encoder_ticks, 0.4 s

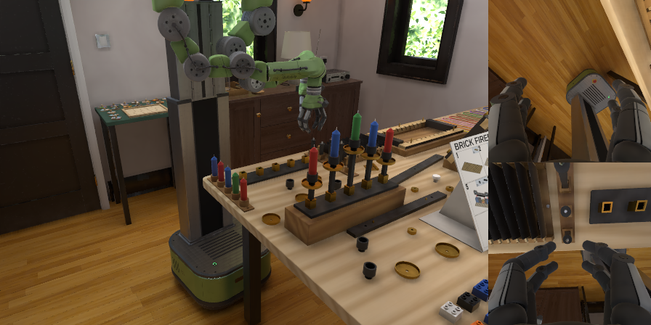R joints -63 25 53 13 144 111 -54, 329 294 128, 0 0 -100, -15 -99 0, 40, tips 18 -28 146, 18 28 147, -18 28 147, -18 -28 147. L joints 80 -51 75 85 53 -139 108, 128 465 127, 0 0 -100, 70 -71 0, 126, tips 18 74 147, 18 -74 147, -18 -74 147, -18 74 147. Torso joints 736. Base. Camera 1305 -827 599, -73 56 -40, 61 79 -2
1329,2333,2650,2200,3682,3315,1432,40,18,-28,146,18,28,147,-18,28,147,-18,-28,147,2956,1464,2899,3016,2655,464,3277,126,18,74,147,18,-74,147,-18,-74,147,-18,74,147,736,0,0,2048

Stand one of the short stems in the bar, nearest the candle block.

1326,2338,2621,2218,3692,3301,1430,40,18,-28,146,18,28,147,-18,28,147,-18,-28,147,2956,1465,2900,3015,2655,463,3277,126,18,74,147,18,-74,147,-18,-74,147,-18,74,147,736,0,0,2048
